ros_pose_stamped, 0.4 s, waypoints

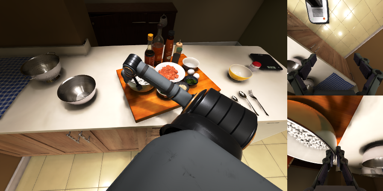R 515 -365 133, 47 -18 -87, 23 97 -7, 7. L 404 336 380, 0 0 -100, 0 100 0, 106. Camera 106 -57 639, 41 -45 -79, -74 -67 0
right_pose: {position: {x: 0.5152, y: -0.3653, z: 0.1333}, orientation: {x: 0.105, y: 0.960, z: -0.066, w: 0.251}}
right_gripper: {position: 0.0070}
left_pose: {position: {x: 0.4036, y: 0.3356, z: 0.3796}, orientation: {x: 0.000, y: -1.000, z: -0.001, w: 0.001}}
left_gripper: {position: 0.1060}

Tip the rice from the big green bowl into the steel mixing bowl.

right_pose: {position: {x: 0.5172, y: -0.3590, z: 0.1635}, orientation: {x: 0.100, y: 0.959, z: -0.082, w: 0.253}}
right_gripper: {position: 0.0004}
left_pose: {position: {x: 0.4024, y: 0.3363, z: 0.3796}, orientation: {x: 0.000, y: -1.000, z: 0.000, w: 0.000}}
